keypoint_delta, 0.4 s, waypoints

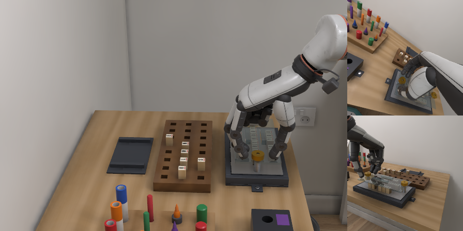R 175 564 967, -2 100 2, -98 -2 21, 42, tips 21 35 177, 33 98 178, 9 98 178, -14 57 94, -30 55 85. Base. Camera 642, -1 44 90, 100 2 0

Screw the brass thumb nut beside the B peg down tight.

R501500498493500502506500499t500505500i500495500m500495500r500500500l500501500 B500500500
